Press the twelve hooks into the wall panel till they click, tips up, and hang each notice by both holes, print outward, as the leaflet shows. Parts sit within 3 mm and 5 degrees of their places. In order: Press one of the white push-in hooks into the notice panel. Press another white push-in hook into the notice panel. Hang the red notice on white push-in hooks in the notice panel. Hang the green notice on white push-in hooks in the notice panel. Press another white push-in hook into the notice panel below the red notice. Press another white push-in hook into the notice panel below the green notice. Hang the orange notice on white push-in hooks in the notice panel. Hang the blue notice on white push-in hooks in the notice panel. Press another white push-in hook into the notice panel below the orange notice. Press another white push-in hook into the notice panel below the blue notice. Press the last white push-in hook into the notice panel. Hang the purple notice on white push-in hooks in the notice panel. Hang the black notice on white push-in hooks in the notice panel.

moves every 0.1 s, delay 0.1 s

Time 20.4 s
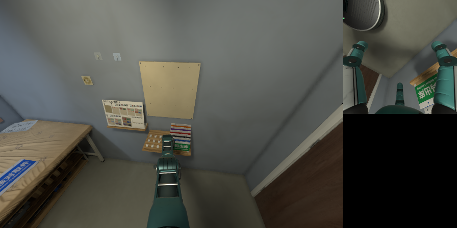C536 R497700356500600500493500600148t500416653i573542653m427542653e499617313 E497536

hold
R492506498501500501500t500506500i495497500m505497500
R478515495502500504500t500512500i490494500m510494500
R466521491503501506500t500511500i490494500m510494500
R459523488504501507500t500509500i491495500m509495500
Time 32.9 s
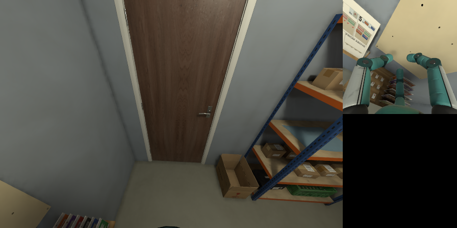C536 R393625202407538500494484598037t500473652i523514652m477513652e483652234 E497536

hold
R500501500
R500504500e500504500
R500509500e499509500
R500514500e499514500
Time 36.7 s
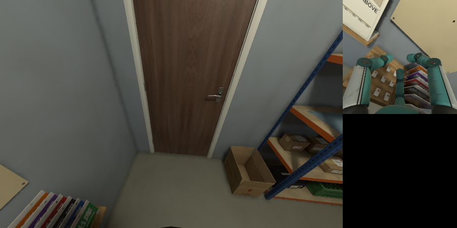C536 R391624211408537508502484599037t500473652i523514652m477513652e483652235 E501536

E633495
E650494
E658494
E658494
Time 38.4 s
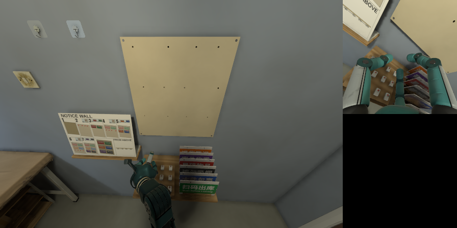C533 R475626339499538592598484508037t500473652i523514652m477513652e508653249 E586533

R496512501492499499500
R496514501491499499500
R496515501490499499500
R495516501490499499500
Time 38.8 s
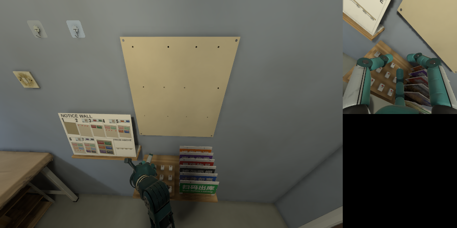C533 R473632339499549587598484510037t500473652i523514652m477513652e507652252 E586533

R495516501490499499500
R495515500489499499500
R496515500489499499500
R496515500489499499500
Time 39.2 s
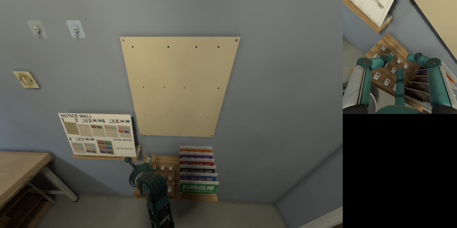C533 R471639339499562578598484515037t500473652i523514652m477513652e505651256 E586533

R496515500489499499500
R495513500490499499500
R496514499490500499500
R496514499490499499500
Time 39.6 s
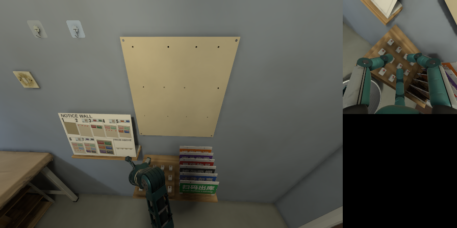C533 R469646339499574567597485518037t500473652i523514652m477513652e504649261 E586533

R496514499489499499500
R496513499489499499500
R496513499489499499500
R496513499490499499500
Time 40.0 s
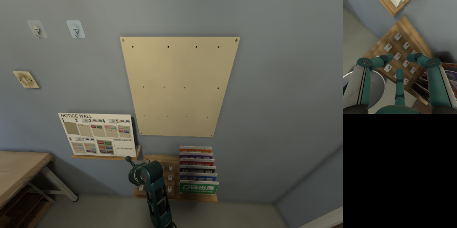C533 R468652338500583556597486521037t500473652i523514652m477513652e502647265 E586533

R496513499490499499500
R496512499490499499500
R497510499492500499500
R498508498494500499500
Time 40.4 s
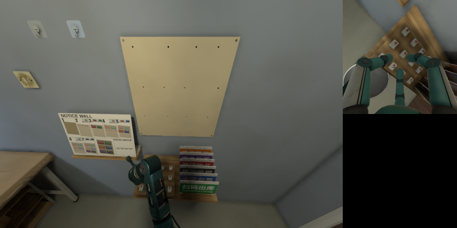C533 R466658337501591541596488525037t500473652i523514652m477513652e501645269 E586533

R498504499
R499501500499500500500
hold
hold
R500500499499503501500
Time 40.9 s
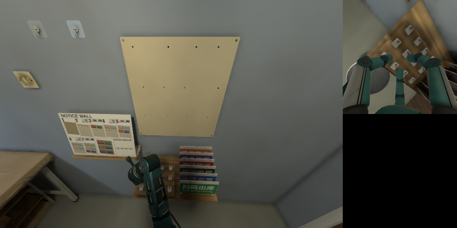C533 R465660337502593538596488525037t500473652i523514652m477513652e500644271 E586533

R499501499497506501500
R498501498496508502500
R497501498496509502500
R498502498496510502500
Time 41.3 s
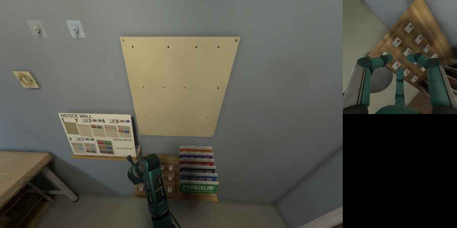C533 R465660336503594534598491518037t500473652i523514652m477513652e500644271 E586533

R498502498496511502500
R498502498495511502500
R497501498495511503500
R497501498496511503500
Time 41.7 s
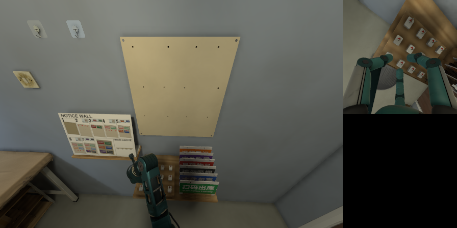C533 R464661335505596528600494505037t500473652i523514652m477513652e499643271 E586533

R497501498496510502500
R498502498496510502500
R498502498495511502500
R498502498495511502500
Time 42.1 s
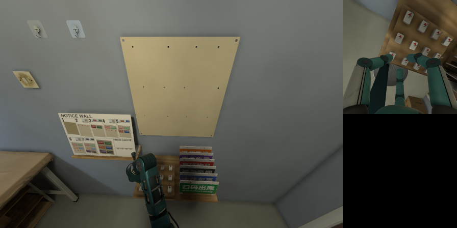C533 R463662334505598519599498487037t500473652i523514652m477513652e498643271 E586533

R497501498496510502500
R498501498496510503500
R498502498496511503500
R498503498496511502500
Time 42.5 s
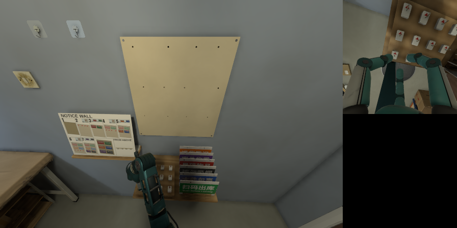C533 R462663333504599511596500471037t500473652i523514652m477513652e498643272 E586533

R498503498495510502500
R498503498496510502500
R498505499496510502500
R498510498496508502500
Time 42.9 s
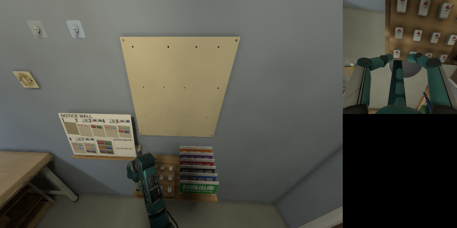C533 R461664332502600504590500456037t500473652i523514652m477513652e498643272 E586533

R498514499498507502500
R499519499499504501500
R500520499
R500514500
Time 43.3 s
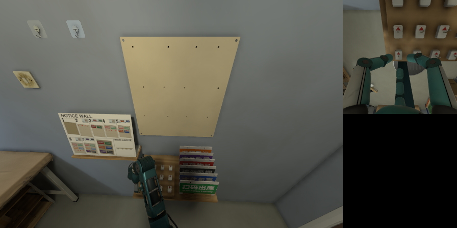C533 R460670332500600500585500447037t500473652i523514652m477513652e498644269 E586533

hold
hold
hold
R499506499
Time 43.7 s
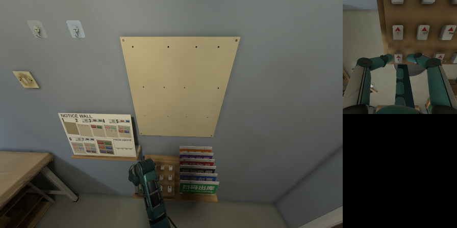C533 R460673332500600500585500447037t500473652i523514652m477513652e499645268 E586533

R498512499
R498512500
R499509500
R500505500
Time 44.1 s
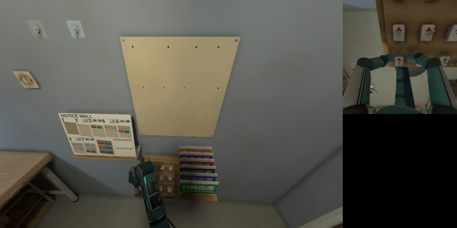C533 R459677331500600500585500447037t500473652i523514652m477513652e499646267 E586533

R500502500
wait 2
R500500500t500503500i498499500m502499500
Rt500505500i496498500m504497500
Rt500505500
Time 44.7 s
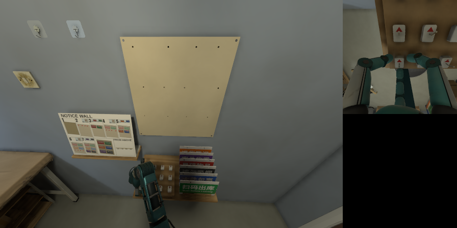C533 R459679331500600500585500447035t500475652i523513652m478513653e499646266 E586533

Rt500505500i496498500m504497500
Rt500505500i496498500m504497500
Rt500501500i496498500m501500500
Rt500499500i496497500
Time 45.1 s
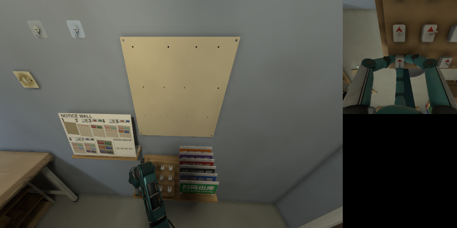C533 R459679331500600500585500447026t500479653i518511653m481511653e499646266 E586533

Rt500508497i492495496m510494496
Rt500520491i479488487m524486486
Rt500526486i473484480m530483479
R500499500t500524487m528483481
R500492500i474485482
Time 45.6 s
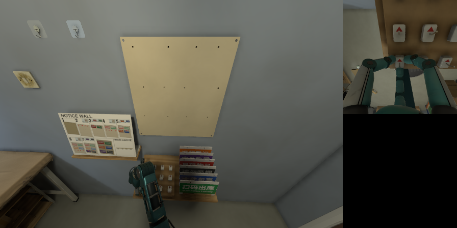C533 R459679331500600500585500447021t500481652i516509652m484509652e500646266 E586533

R500484501m527484482
R500472502502499499500
R500461504503499499500
R499453508507500500500
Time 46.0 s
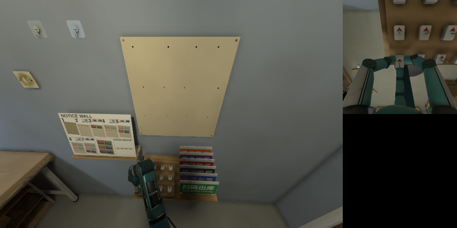C533 R459672332500600501585501448021t500481652i516509652m484509652e498645268 E586533

R499450513511500500500m526484482
R499449515513499499500t500525486i473484481m528483481
R499449516514500499500t500524487i474484482m527483482
R499449516514500500500t500523487i475485482m526484482
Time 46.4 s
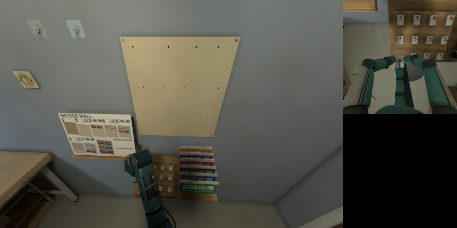C533 R459650337500599516586508449021t500481652i516509652m484509652e494640275 E586533

R499449515514499500500i475485482m526484482
R499448515515499500500
R499449514516500499500
R500449514516500499500
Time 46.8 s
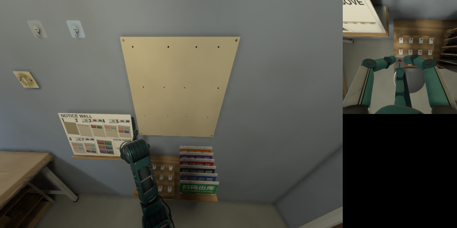C533 R458630344500594535586518452021t500481652i516509651m484509652e490633282 E586533

R500449513515500500500i475484482m526484482
R500449513515500500500i475484482m526484482
R501449512516500500500i475484482m526484482
R501449511516500500500i475484482m526483482
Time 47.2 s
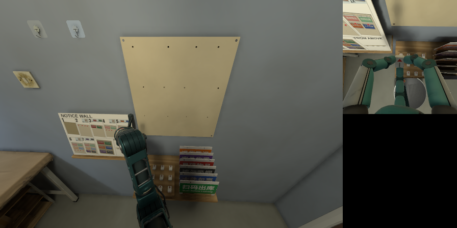C533 R458605351500581558586530458021t500481652i516509651m484509652e485624289 E586533

R501449511516500499500i475484482m526483482
R501449511516500499500i475484482m526483482
R501449510516500500500i475484482m526483482
R501449510516500500500i475484482m525483482
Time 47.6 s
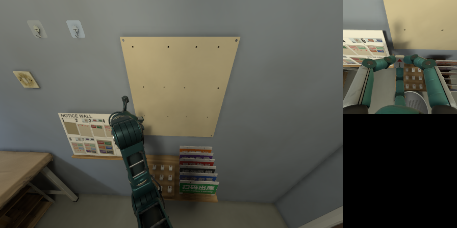C533 R458585356500567574586537466021t500481652i516509651m484509652e481615294 E586533

R501448509515500499500i475484482m525483482
R502448508515500499500i475484483m525483483
R502448508516501500500i475484483m525483483
R502449508516501500500t500525486i473483481m527482481
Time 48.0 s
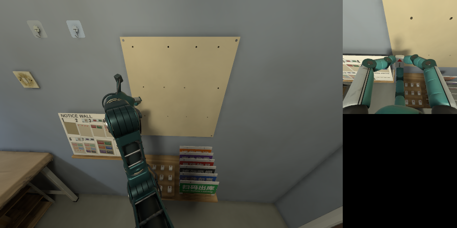C533 R459561361501549587586544475021t500481652i516509651m484509652e478605298 E586533

R502449508516500499500i473483481m527482481
R502449508516500499500t500523487i475484482m525483483
R502449508516501500500t500525486i474483481m527482481
R502449509516501500500t500528483i470481477m530480477
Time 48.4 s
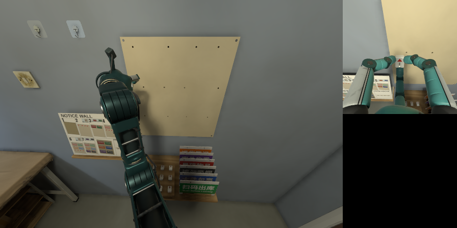C533 R460535365502524597586549487021t500481652i516509651m484509652e477595302 E586533

R502450510515501499500t500530481i467479473m533478473
R502455513514500499500t500532479i466478471m534478471
R502463514512500499500i466478471m534478472
R503480515507500500500t500531480i466478471m534478472
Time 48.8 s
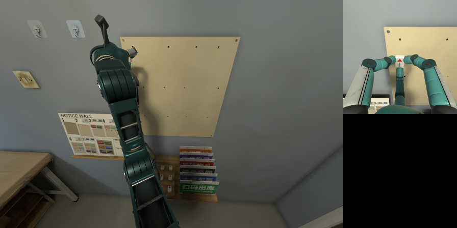C533 R461513370503502600587550496020t500482652i516509651m484509651e478586305 E586533

R502494513i466478471m534478472
R500500508t500529482i468479474m531479475
Rt500524486i474483481m525482482
Rt500523487i475483482m524483483
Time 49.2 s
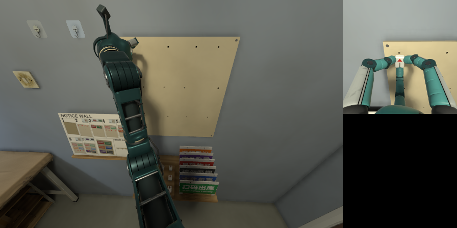C533 R461507375503496600587550499020t500482652i516509651m484509651e480583306 E586533

Ri475483482m524483483
R500500501i475483482m524483483
R500499506500500498500i475483482m524483483
R500498512499500497500i475483482m524483483
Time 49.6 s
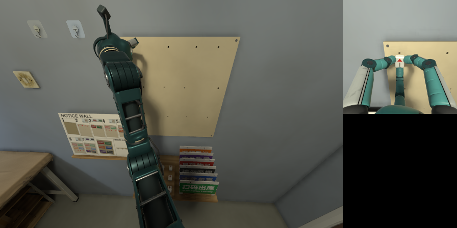C533 R461507376503496600587550499020t500481652i516509651m484509652e480583306 E586533

R500499514i475483482m524483483
R500500511i475483482m524483483
R500500508i475483482m524483483
R501499506i475482482m524483483
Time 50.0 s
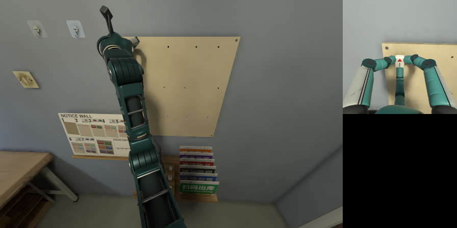C533 R461507380503497600588548499020t500481652i516509651m484509652e482581307 E586533

R501499506i476482482m524482483
R500500505i476482482m524482483
R500500503i476482482m524482483
Ri476482482m524482483
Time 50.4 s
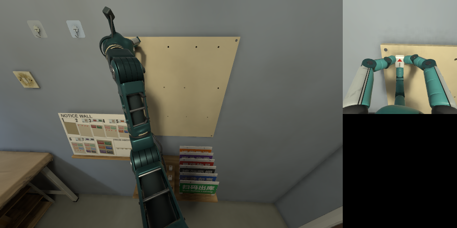C533 R461507384503497600588548499020t500481652i516509651m484509652e482580308 E586533

Ri476482482m524482483
Ri476482482m524482483
R500500500i476482482m524482484
R500500503i476482482m524482484
R500500506i476482482m524482483
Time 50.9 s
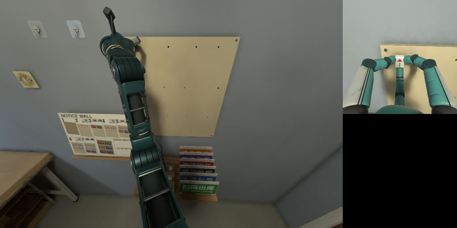C533 R461507384503497600588548499020t500481652i516509651m484509652e483580308 E586533

R501499508i476482482m524482483
R501500510i476482482m524482483
R501500513t500526485i472480479m527480480
R501501516t500529482i469478475m530478476
